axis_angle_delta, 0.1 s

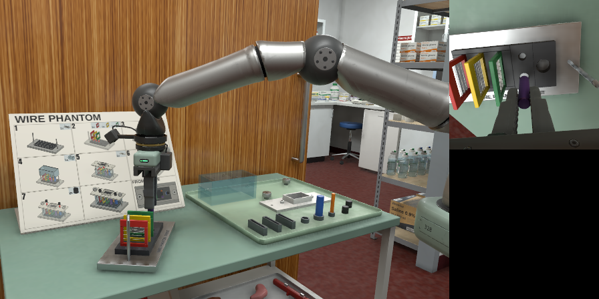R 718 -195 957, 0 0 -100, -25 -97 0, 13. Base. Camera 739 643 1242, -21 -96 -19, -98 21 4

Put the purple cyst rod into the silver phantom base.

position: 0.0 0.0 -0.2; rotation: 0.00 0.00 1.00 0.5; gripper: 0.0
